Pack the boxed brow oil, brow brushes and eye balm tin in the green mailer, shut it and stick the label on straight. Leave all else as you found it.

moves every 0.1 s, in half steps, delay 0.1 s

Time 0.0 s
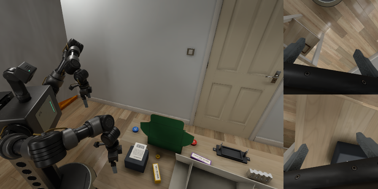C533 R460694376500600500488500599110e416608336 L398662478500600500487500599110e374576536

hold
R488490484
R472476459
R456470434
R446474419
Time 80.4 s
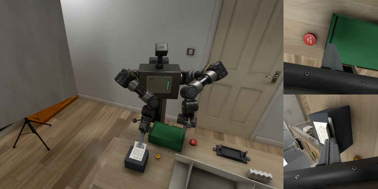C533 R495693404475562425520579558000e472606463 L567685420500600500408500539000e613594460

R500462500
R499448502e499464520
R501448502e498462522
R502444501
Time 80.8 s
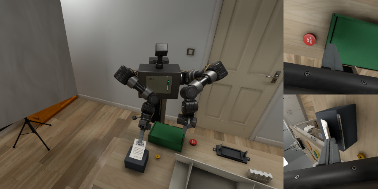C533 R495686404475562425520579558000e471601465 L567685420500600500408500539000e613595460

R502442501
R511442505500490500500
R525446513500476500500
R541464524500462500500
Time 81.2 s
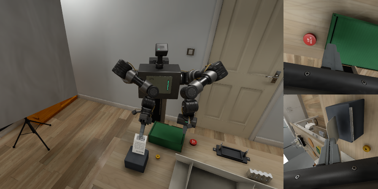C533 R498673406481562424515579560000e466591472 L567685420500600500408500539000e613595460

R554484531500452500500e450484517
R559498533500446500500
R561502534500446500500
R561504536500444500500
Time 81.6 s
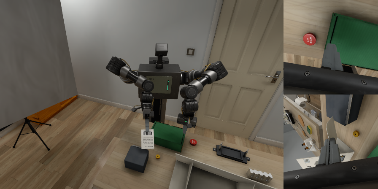C533 R508671411505562421496579562000e458590474 L567685421500600500408500539000e613595460

R560504537500444500500
R560504539501444498500e428538497
R559504541501444498500e435540496
R561504542500444500500
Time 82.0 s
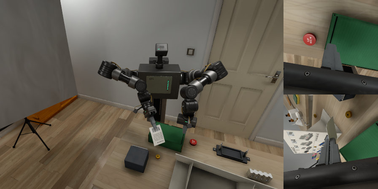C533 R522672420538562431470579554000e441597474 L567685420500600500408500539000e613594460

R559502541500444500500
R559502541501444498500
R559502543501444498500
R556504545501444498500
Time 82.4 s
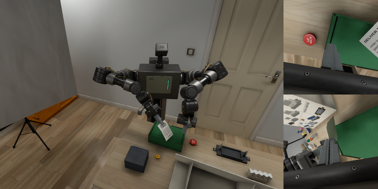C533 R533672428559562448453579540000e434604472 L567685420500600500408500539000e613594460

R553504542500448500500e495528488
R532502526500466500500e502514492
R513500512e499506498
R501500502e498504499
